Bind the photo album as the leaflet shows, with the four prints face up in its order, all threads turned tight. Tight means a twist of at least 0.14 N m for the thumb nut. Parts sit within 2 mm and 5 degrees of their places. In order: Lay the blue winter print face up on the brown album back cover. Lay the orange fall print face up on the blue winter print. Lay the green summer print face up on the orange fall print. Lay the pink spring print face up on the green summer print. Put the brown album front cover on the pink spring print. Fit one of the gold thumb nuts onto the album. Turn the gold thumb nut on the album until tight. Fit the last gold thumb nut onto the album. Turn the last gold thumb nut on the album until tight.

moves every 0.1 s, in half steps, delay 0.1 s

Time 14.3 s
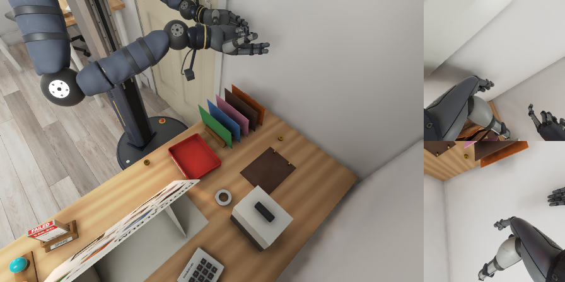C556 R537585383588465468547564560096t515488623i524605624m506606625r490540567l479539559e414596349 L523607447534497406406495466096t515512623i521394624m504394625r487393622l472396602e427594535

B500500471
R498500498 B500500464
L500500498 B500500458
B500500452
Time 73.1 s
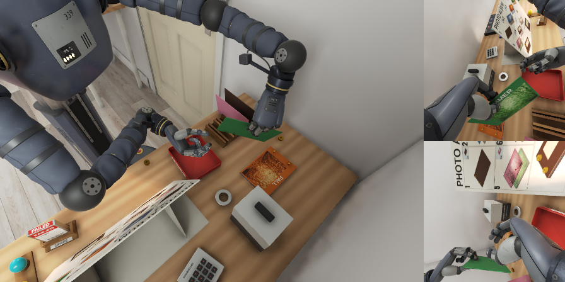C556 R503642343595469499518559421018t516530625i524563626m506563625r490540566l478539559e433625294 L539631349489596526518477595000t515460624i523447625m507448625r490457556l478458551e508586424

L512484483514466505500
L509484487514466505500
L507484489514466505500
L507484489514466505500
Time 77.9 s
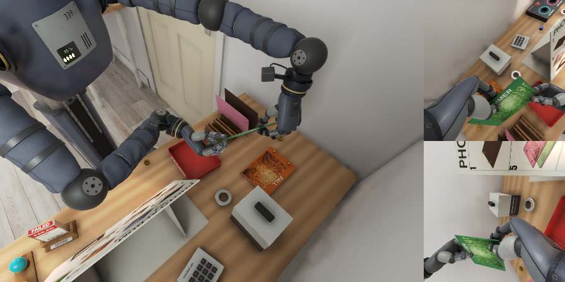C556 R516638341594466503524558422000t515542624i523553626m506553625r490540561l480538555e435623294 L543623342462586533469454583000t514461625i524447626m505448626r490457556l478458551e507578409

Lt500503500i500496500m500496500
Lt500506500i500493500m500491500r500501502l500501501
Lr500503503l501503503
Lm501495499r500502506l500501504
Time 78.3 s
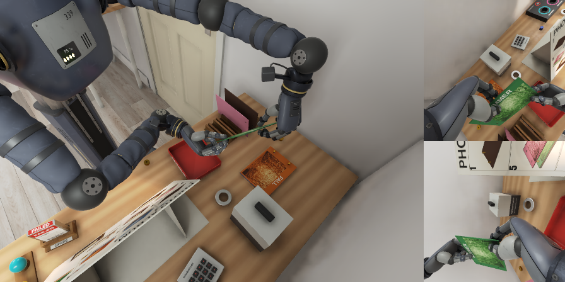C556 R516638341594466503524558422000t515542624i523553626m506553625r490540561l480538555e435623294 L543623342462586533469454583012t514467625i524440625m505440626r490458557l478459552e507577409

Lr500501504l500501503
Lr500500503l501500506
L505488492r500500502
L516466482r500500502
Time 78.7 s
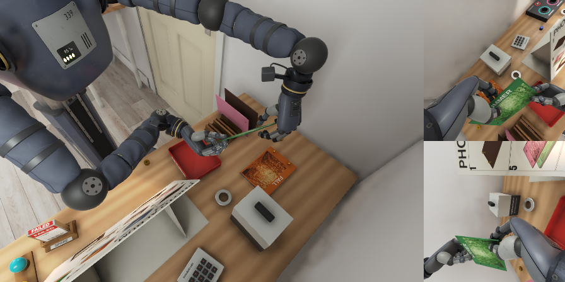C556 R516638341594466503524558422000t515542624i523553626m506553625r490540561l480538555e435623294 L543623342462586533469454583015t514468624i524438625m506438625r490460562l479461557e507577409

L532450485497502494500r500500502
L544446500494506483500r500500502
R504504500504500502500 L554468524490508475500r500500502e513480533
R512514501511502507500 L556500542487510471500r500500502e523506569
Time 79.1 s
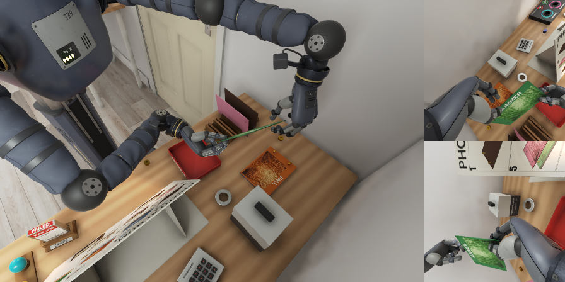C556 R516638341594466503523558422000t515542624i523553626m506553625r490540561l480538555e435623294 L551613340470590531468460586015t515468624i524438625m506438625r490460564l479460559e505570403

R522524500521502514500 L555534552485512468500e523530591
R530532497526502519500 L555554552485512466500
R533536493530502521500 L553560548487512467500
R531536491532504521500 L554562546487512467500
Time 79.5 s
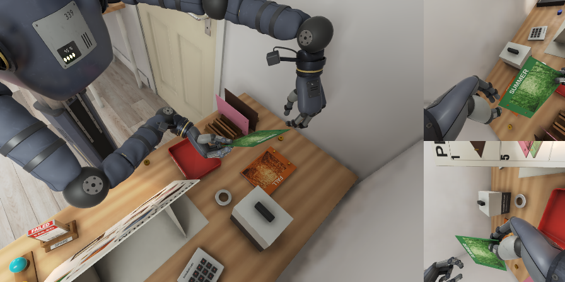C556 R522644340597477497515572432000t515542624i523553626m506553625r490540561l480538555e435623295 L564622351496597523468476592015t515468624i524438625m506438625r490460566l479460559e510575420

R531536493532504521500 L553562548485512466500
R533536493532502521500 L553562552485512466500
R535536493532502521500 L553566552485512466500
R535534493532502521500 L553572550485512466500
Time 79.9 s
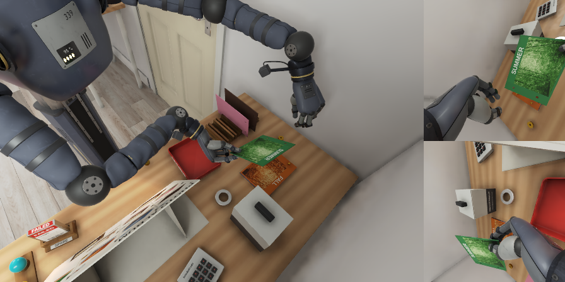C556 R529653338599494491500588452000t515542624i523553626m506553625r490540561l480538555e435624297 L577635361522597513473494596015t515468624i524438625m506438625r490460566l479460559e509585435

R535534493532502521500 L552580545487510467500
R535534491532502521500 L548586543489510471500
R531534491528502519500 L541582536490508475500
R523530492523502514500 L529568527492506481500
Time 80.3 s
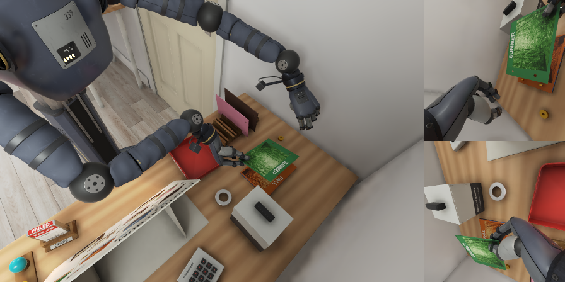C556 R537661337599512489485595474000t515542624i523553626m506553625r490540561l480538555e437623299 L589652371544590502481508598015t515468624i524438625m506438625r490460566l479460559e504597442

R514526497515500510500 L518548518495504487500
R506520499 L509528509497504492500
R500514498502500502500 L506514505
R498508500 L502508502500500498500
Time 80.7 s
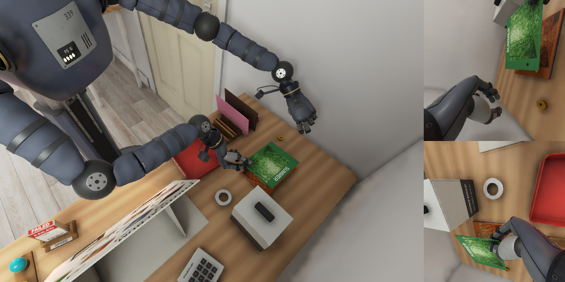C556 R540667336598519490479596483000t515542624i523553626m506553625r490540561l480538555e439622300 L593662374552586497485513598015t515468624i524438625m506438625r490460566l479460559e501605440

R500504500
hold
L500498500
hold
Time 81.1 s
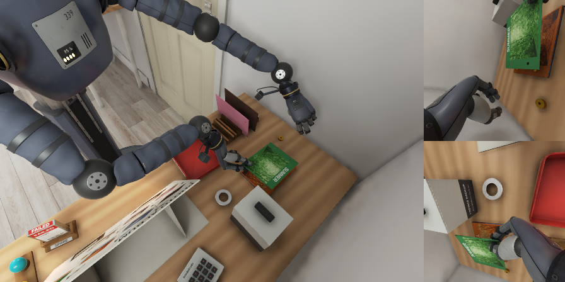C556 R540668336598520490479596483000t515542624i523553626m506553625r490540561l480538555e439623300 L593662374552585497484513598015t515468624i524438625m506438625r490460566l479460559e501605440

hold
hold
R502508502500502500500
R505518507502502502500
R507524511504502502500
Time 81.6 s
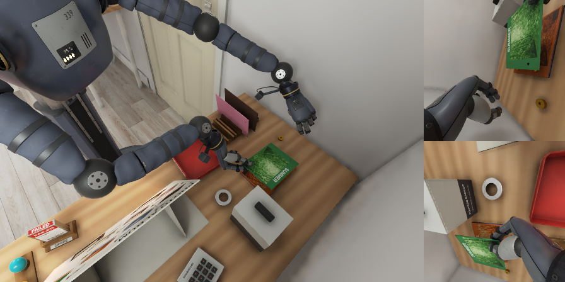C556 R540670337597520489478596483000t515542624i523553626m506553625r490540561l480538555e439623302 L593662374552585497484513598015t515468624i524438625m506438625r490460566l479460559e501605440

R507524509504504502500
R504520504
R502514502
R500510500498500502500
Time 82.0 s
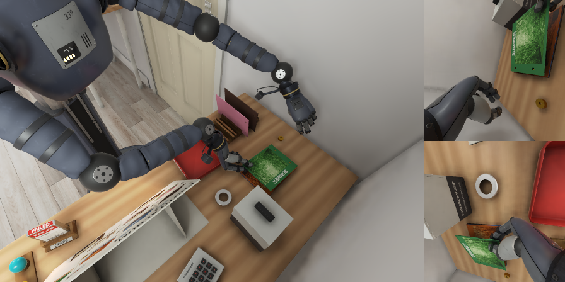C556 R541674338597522488477596485000t515542624i523553626m506553625r490540561l480538555e440623305 L593662374552585497484513598015t515468624i524438625m506438625r490460566l479460559e501605440

R500506500496500504500
hold
hold
R500498500500500502500
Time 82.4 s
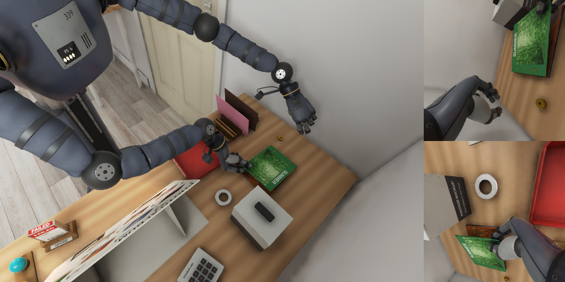C556 R541675338596523487475595484000t515542624i523553626m506553625r490540561l480538555e441623307 L593662374552585497484513598015t515468624i524438625m506438625r490460566l479460559e501605440

hold
hold
hold
R498500502
hold
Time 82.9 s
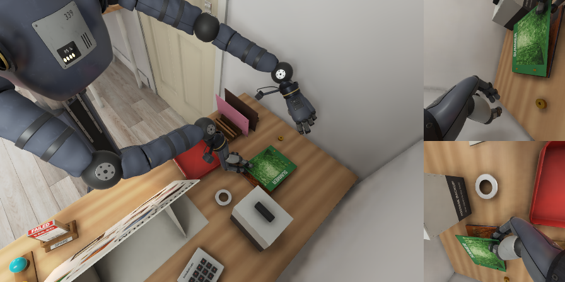C556 R542675338596524487474595484000t515542624i523553626m506553625r490540561l480538555e441623307 L593662374552586497484513598015t515468624i524438625m506438625r490460566l479460559e501605440

R500500502
R502500502
R502500500
hold
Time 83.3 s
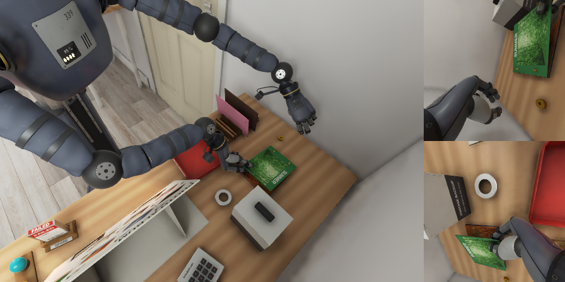C556 R542675339596524487474595484000t515542624i523553626m506553625r490540561l480538555e441623307 L593662374552585497484513598015t515468624i524438625m506438625r490460566l479460559e501605440

R498498496
hold
hold
R500500502
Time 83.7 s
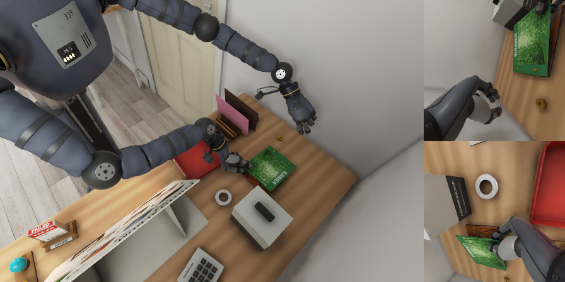C556 R542675338596524487474595483000t515542624i523553626m506553625r490540561l480538555e441623307 L593662374552585497484513598015t515468624i524438625m506438625r490460566l479460559e501605440

hold
hold
hold
Rt502514495i499493498m499493497l500499500
Rt501500500i500499500m500499500l500500499
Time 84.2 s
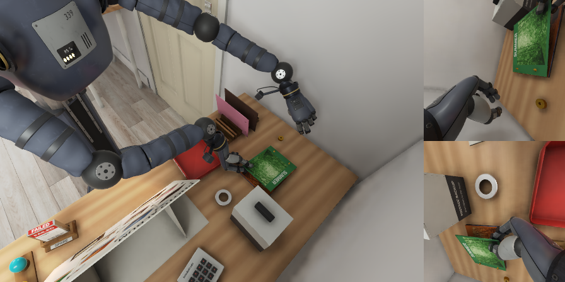C556 R542675338596524487474595483000t515542624i523553626m506553625r490540561l480538555e441623307 L593662374552585497484513598015t515468624i524438625m506438625r490460566l479460559e501605440

Rt500498500i500501500m500501500l500501500
Rt500498500i500503500m500503500l500501500
Rt500498499i500504499m500504499
Rt500493500i500509500m500508500r500500501l500500501
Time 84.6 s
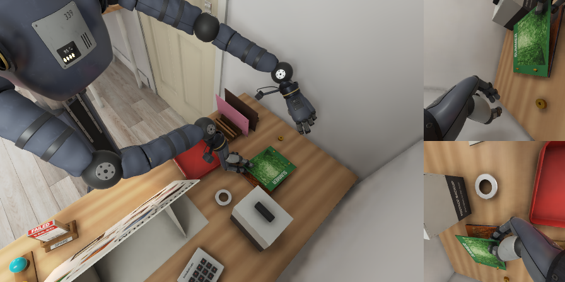C556 R542675338596524487474595484002t515538624i523556626m506556625r490541561l479539555e441623307 L593662374552585497484513598015t515468624i524438625m506438625r490460566l479460559e501605440

Rt500492500i500508500m500508500r500500502l500500502
hold
Rm500502500r500500502l500500502
Rr500500502
